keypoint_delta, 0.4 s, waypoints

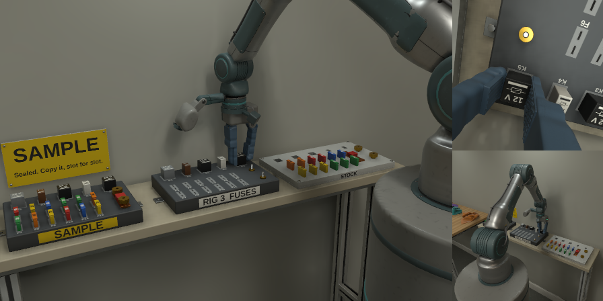R 16 459 1216, 0 100 0, -90 0 -44, 26. Base. Camera 489, -1 34 94, 100 2 0

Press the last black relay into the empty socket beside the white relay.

R500500500510499504492500496 B500500500
